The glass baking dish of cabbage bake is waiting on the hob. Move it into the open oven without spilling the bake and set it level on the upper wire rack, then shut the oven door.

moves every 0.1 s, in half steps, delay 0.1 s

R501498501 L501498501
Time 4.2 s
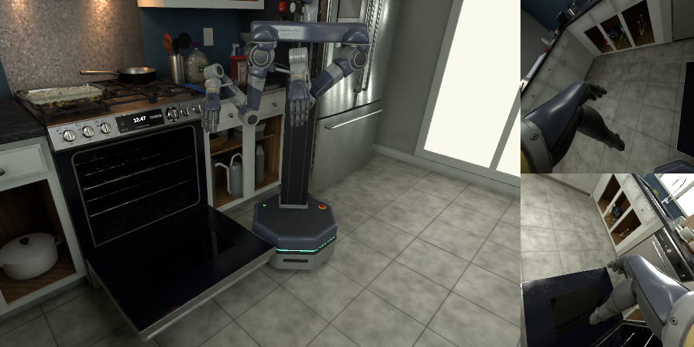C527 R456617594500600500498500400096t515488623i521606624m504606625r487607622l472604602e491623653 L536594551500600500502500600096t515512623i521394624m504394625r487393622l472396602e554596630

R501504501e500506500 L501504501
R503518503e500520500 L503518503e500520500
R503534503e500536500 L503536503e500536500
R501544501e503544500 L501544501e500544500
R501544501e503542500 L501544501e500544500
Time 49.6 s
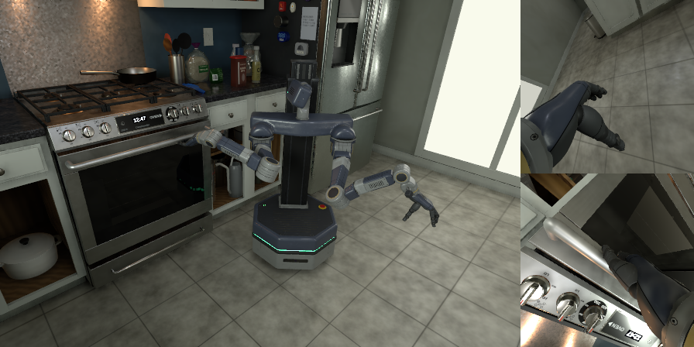C527 R410641650434458562470591529000t563597578i523582605m505584611r487581607l466609599e515658572 L680705546499600500405500530096t515512623i521394624m504394625r487393622l472396602e598697580

R484494504499496501500r500496498e490480501
R489494499e499478501
R489494499499498501500e496482501
R490496498
R495496494500496500500
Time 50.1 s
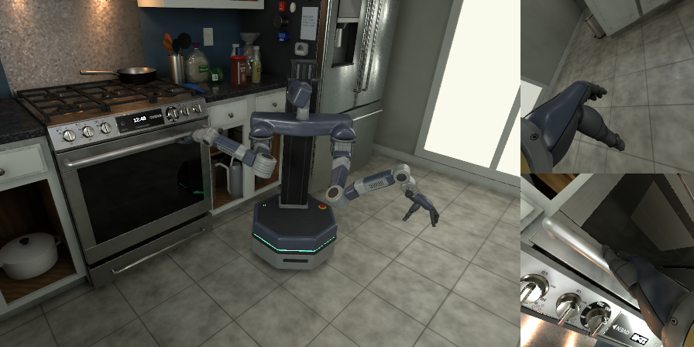C527 R406640653434458562469591529000t563597578i523582605m505584611r488580607l466609599e510653572 L681705546499600500405500530096t515512623i521394624m504394625r487393622l472396602e598697580

hold
hold
R501522489t501498502r499498499l501491504
R508546482i500498500l502472502
R533550459r499498498l502462491
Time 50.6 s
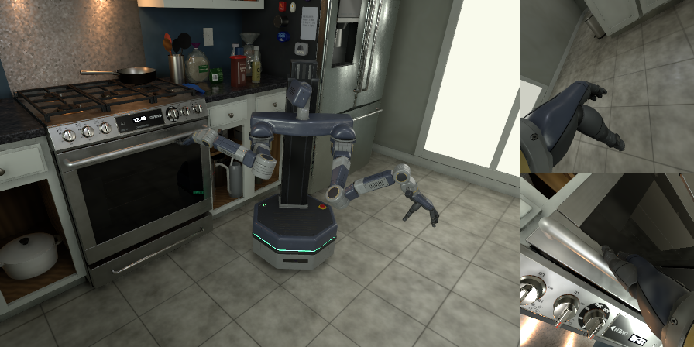C527 R406643652434457561469590530000t563596579i523581605m505584611r487580607l467603602e509654572 L680705546499600500405500530096t515512623i521394624m504394625r487393622l472396602e597697580

R558532439
R567518431
R565514432i500501500e587558527
R559510440 L500498503
R548508451r500501501
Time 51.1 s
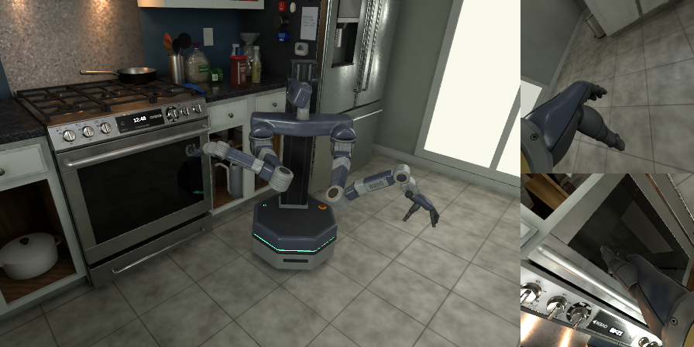C527 R421650635433458561469591529000t564595580i523580605m505584611r486578605l468569591e529671576 L681706546499600500405500530096t515512623i521394624m504394625r487393622l472396602e597697580

R528504472
hold
hold
hold
hold
hold
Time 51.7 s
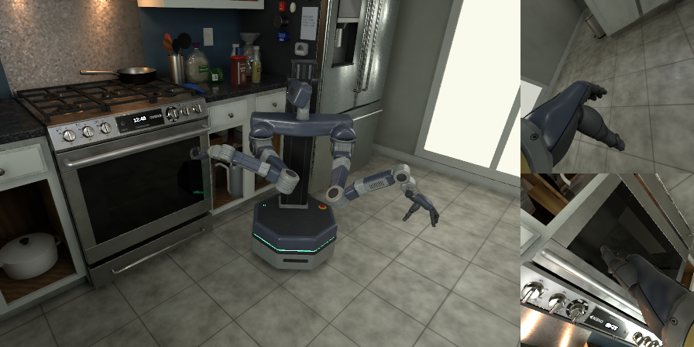C527 R427651630433458561469591529000t564595580i523581605m505584611r486579606l468569591e536676580 L681706546499600500405499530096t515512623i521394624m504394625r487393622l472396602e598697580

R497502500
hold
hold
hold
hold
hold
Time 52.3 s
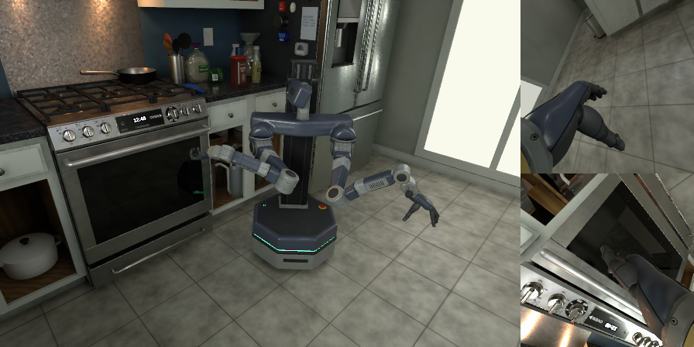C527 R426651630433458561469591529000t564595580i523581605m505584611r486579606l468569591e536676580 L681706546499600500405499530096t515512623i521394624m504394625r487393622l472396602e598697580

hold
hold
hold
hold
hold
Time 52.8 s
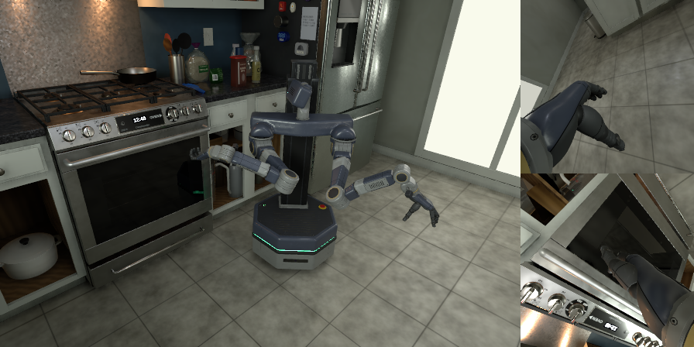C527 R426651630433458561469591529000t564595580i523581605m505584612r486579606l468569591e536676580 L681706546499600500405499530096t515512623i521394624m504394625r487393622l472396602e598697580

hold
hold
hold
hold
hold
